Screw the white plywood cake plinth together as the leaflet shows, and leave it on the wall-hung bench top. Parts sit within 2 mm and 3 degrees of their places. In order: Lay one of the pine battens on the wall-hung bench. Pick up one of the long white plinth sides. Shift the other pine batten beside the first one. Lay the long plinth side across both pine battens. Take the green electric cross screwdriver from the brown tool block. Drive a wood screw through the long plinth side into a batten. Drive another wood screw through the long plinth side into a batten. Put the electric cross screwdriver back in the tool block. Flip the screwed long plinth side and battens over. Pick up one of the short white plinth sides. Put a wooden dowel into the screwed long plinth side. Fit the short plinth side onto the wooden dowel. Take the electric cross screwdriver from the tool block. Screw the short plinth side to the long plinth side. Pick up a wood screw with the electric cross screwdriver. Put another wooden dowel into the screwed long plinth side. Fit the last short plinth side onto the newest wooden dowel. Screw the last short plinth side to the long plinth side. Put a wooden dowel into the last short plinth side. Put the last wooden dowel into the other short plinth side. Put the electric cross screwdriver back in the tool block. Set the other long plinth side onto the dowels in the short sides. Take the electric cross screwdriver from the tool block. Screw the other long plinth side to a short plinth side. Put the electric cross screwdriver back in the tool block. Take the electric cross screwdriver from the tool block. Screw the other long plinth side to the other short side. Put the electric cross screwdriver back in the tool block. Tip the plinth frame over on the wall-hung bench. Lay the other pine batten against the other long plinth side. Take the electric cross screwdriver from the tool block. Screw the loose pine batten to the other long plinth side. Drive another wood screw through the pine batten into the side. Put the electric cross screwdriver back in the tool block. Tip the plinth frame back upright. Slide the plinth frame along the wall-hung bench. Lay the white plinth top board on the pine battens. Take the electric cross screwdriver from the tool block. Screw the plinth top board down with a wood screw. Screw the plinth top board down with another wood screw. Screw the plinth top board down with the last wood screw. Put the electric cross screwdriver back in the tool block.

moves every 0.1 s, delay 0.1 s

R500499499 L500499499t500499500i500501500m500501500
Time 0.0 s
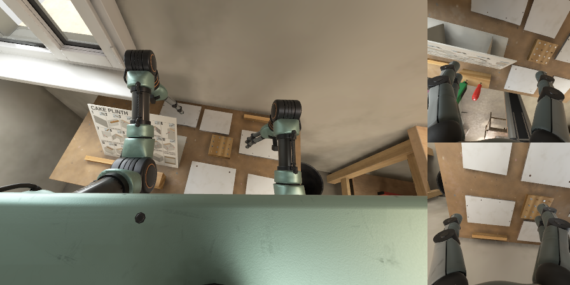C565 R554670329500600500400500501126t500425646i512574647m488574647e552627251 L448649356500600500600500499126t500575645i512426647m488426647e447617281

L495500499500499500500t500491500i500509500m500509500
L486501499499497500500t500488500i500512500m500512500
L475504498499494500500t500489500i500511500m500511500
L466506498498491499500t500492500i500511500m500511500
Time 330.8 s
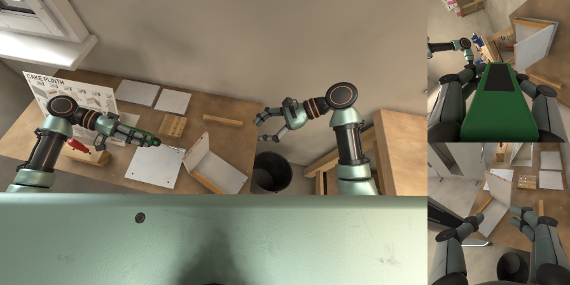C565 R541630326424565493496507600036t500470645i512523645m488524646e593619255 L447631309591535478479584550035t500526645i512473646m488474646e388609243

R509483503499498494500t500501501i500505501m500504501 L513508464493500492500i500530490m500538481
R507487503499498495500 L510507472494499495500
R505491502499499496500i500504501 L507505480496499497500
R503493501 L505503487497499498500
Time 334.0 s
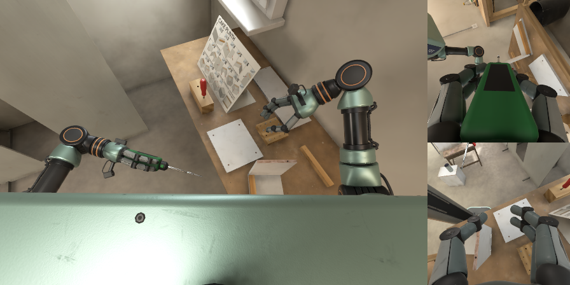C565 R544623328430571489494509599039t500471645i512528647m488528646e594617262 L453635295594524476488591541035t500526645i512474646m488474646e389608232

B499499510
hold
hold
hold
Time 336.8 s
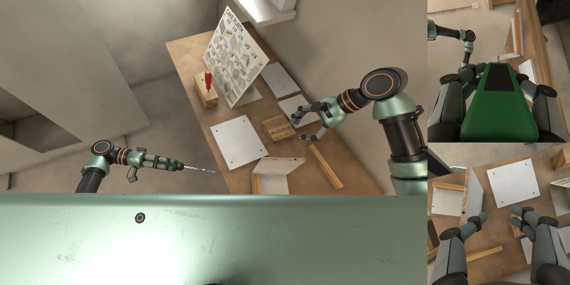C565 R574635324462593503487491599039t500471645i512528647m488528646e617603249 L464654300598511485492598520035t500526645i512474646m488474646e410622233

R533539488504504483500 L513521505494496498500
R531534485503503483500 L513520504494496498500
R529530481502503483500 L512520503494496498500
R521526477500504486500 L510517503494496498500
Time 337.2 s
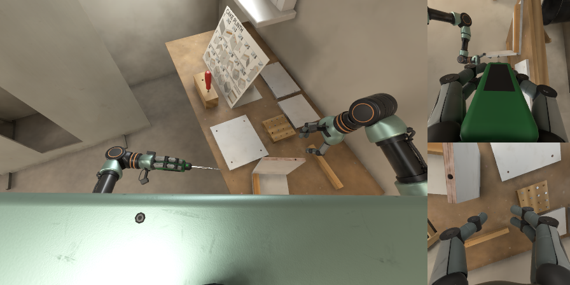C565 R588650318486599508490490599039t500471645i512528647m488528646e620600238 L469663302599505490496599510035t500526645i512474646m488474646e417625237

R514524474498506489500 L509516503495496498500
R506520474496507492500 L507513502496497499500
R500516477495507495500 L506511502497498499500
R497513480496507498500 L505509502497498499500
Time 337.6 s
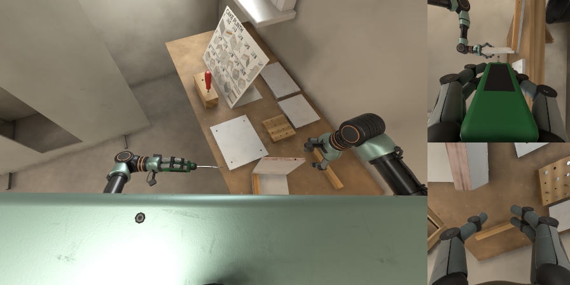C565 R592660308499600504498496600039t500471645i512528647m488528646e617602230 L473669304600502494498600503035t500526645i512474646m488474646e422626240

R497510484497506499500 L504507501498498499500
R498506488497504499500 L503504500498499500500
R499504492 L502502499
R499501496499501500500
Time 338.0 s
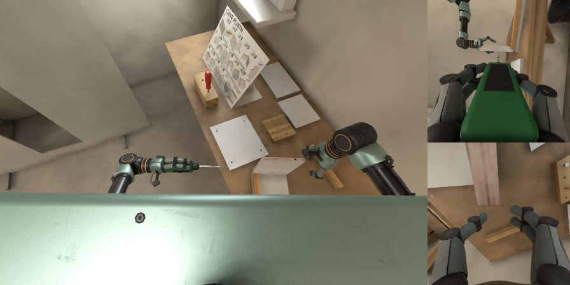C565 R592663303500600500504500600039t500471645i512528647m488528646e616603227 L474672304600500496500600500035t500526645i512474646m488474646e423626242

R499500498 L500500499
hold
hold
hold
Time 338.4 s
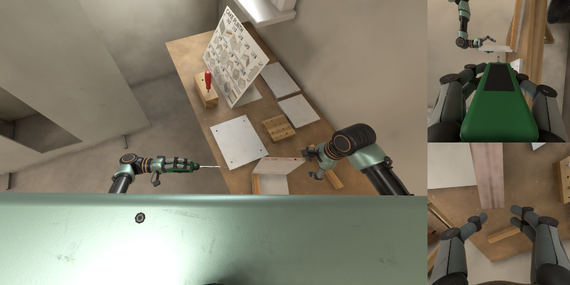C565 R591663303500600500505500600039t500471645i512528647m488528646e615604227 L474672304600501496499600500035t500526645i512474646m488474646e424626242

R494500499
R487501499
R479502500500499500500
R473503500
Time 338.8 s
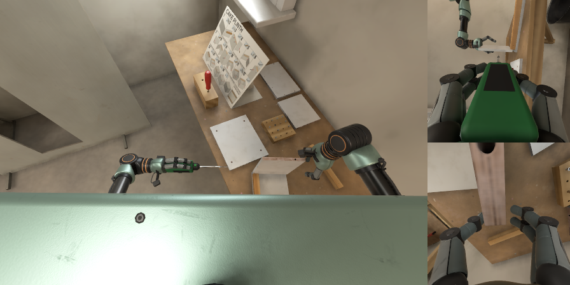C565 R586664303500600500504500600039t500471645i512528647m488528646e607610226 L474672304600501496499600500035t500526645i512474646m488474646e423626242

R470504501
R469505500
R473504500
R480503500
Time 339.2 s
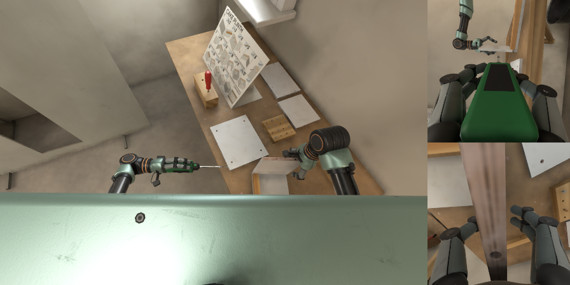C565 R576666303500600500504500600039t500471645i512528647m488528646e591620226 L474672304600501496499600500035t500526645i512474646m488474646e424626242

R488504499
R494506499
hold
R500501499
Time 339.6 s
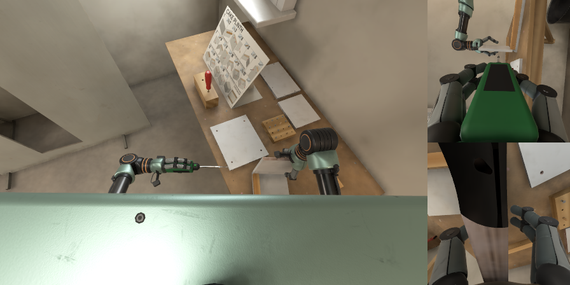C565 R571668303500600500504500600039t500471645i512528647m488528646e580624226 L475672304600501496499600500035t500526645i512474646m488474646e424626242

hold
hold
R500501499
R500503499
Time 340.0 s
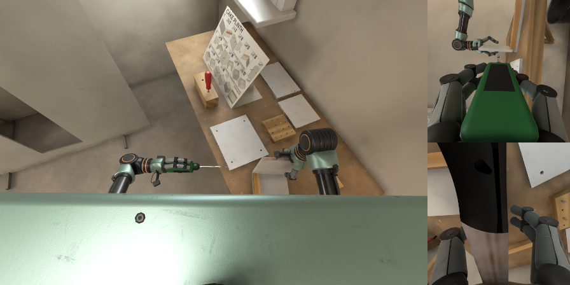C565 R571668303500600500504500600039t500471645i512528647m488528646e579624226 L475672304600501496499600500035t500526645i512474646m488474646e424626242

R500505499
R501506498
R501507498
R501508498
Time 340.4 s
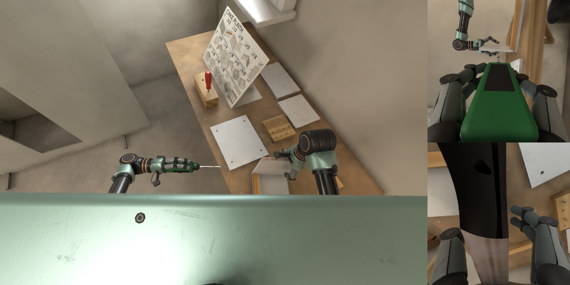C565 R571670304500600500504500600039t500471645i512528647m488528646e579624226 L475672304600501496499600500035t500526645i512474646m488474646e424626242

R500509498
R500510498
R501510498
R501510498
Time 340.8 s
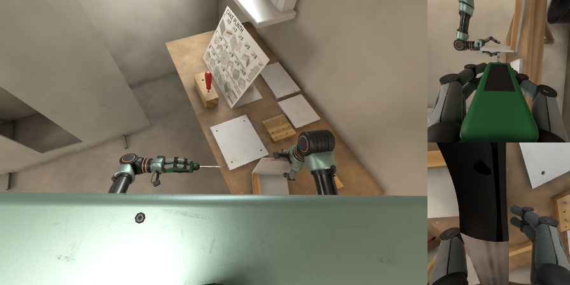C565 R571671304500600500504500600039t500471645i512528647m488528646e579624226 L475672304600501496499600500035t500526645i512474646m488474646e424626242

R501510498
R501510498 Lt500458477i500530488m500538480
hold
hold
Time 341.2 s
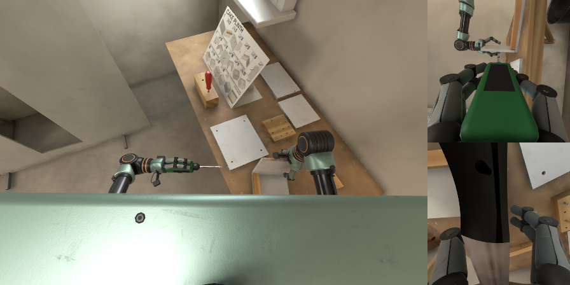C565 R571672304500600501504499600039t500471645i512528647m488528646e579624226 L475672305600501496499600500035t500526645i512474646m488474646e424626243

hold
R501510498
R501511498
R501512498
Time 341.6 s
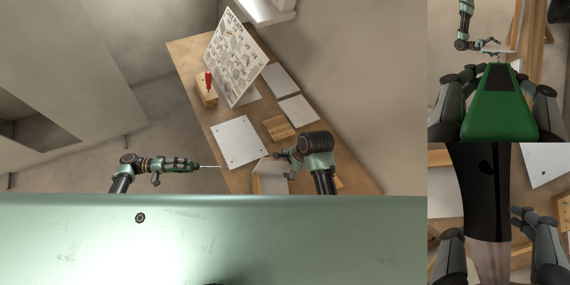C565 R571672304500600501504499600039t500471645i512528647m488528646e579624226 L475672305600501496499600500035t500526645i512474646m488474646e424626243

R501513498
R501514497499500500500 L501499501
R501514497
hold
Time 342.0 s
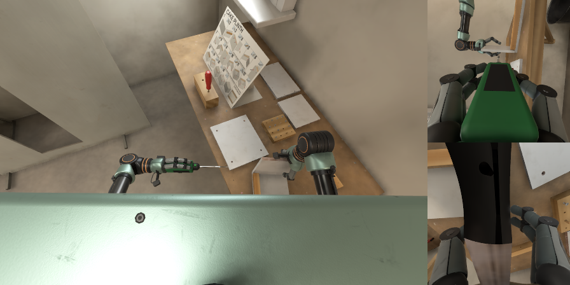C565 R571672305499600501503499600039t500471645i512528647m488528646e579624226 L475672305600501496499600500035t500526645i512474646m488474646e424626243

hold
hold
R501508497
R500503497
R493498498
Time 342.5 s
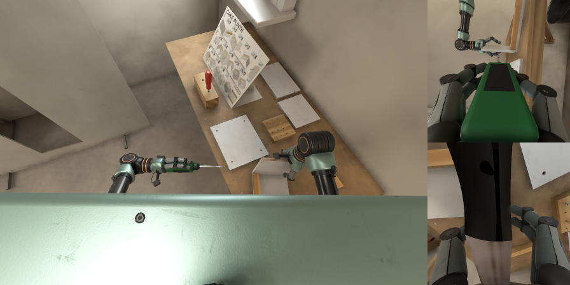C565 R571672304499600501503499600039t500471645i512528647m488528646e580624226 L475672305600501496499600500035t500526645i512474646m488474646e424626243

R485494499
R480495499
R479497499
R482501499500499499500
